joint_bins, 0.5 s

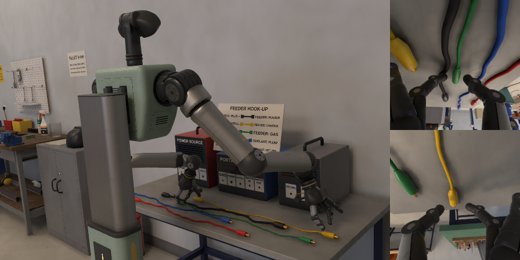R joints 14 37 -5 70 -57 -75 54, 485 -558 54, 0 -42 -91, 100 -2 1, 42, tips 0 -31 145, 23 103 129, 0 29 147, -23 103 129. L joints 7 11 -31 88 -41 -105 68, 417 182 27, 0 44 -90, -100 2 1, 31, tips 0 25 145, 23 -103 129, 0 -23 146, -23 -103 129. Torso joints 908. Base. Camera -848 -1181 680, 71 69 -16, 69 -72 -7

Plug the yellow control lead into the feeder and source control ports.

128 128 128 127 128 128 128 86 128 128 128 128 128 128 128 128 128 128 128 128 130 129 124 123 129 133 130 44 128 125 127 128 129 128 128 130 128 128 129 129 128 128 128 128
